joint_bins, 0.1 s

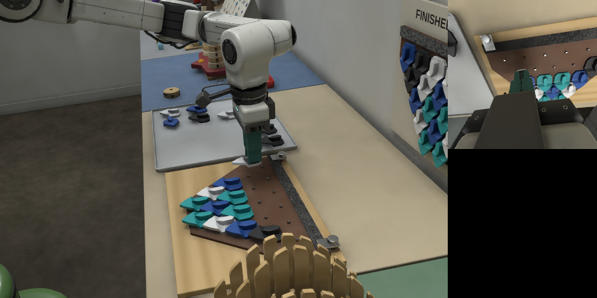R joints -29 70 88 98 -69 -94 -70, 785 -178 880, 0 1 -100, 4 -100 -1, 6. Torso joints 436. Base. Camera 627 -957 1334, 11 87 -48, 98 -18 -10

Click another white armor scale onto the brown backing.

143 128 126 118 128 129 125 0 128 128 128 128
